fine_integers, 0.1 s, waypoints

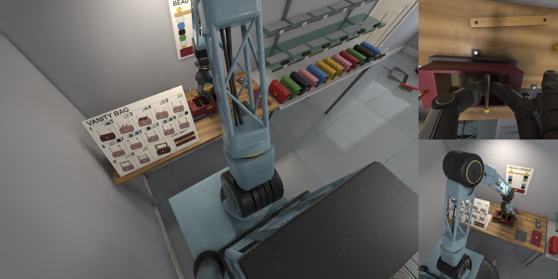R 613 -174 110, 0 -10 -100, 1 -100 10, 0, tips 0 -12 175, 30 106 172, 0 9 177, -30 98 175. Camera -1 170 799, 44 -25 -86, -49 -87 0
61281,-17412,10950,30444,220,16,0,0,-1207,17480,3034,10564,17183,0,883,17730,-3034,9760,17546

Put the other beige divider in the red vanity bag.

61289,-17440,8856,30428,209,343,0,0,490,16660,3034,10824,17005,0,-1651,16352,-3034,9809,17522
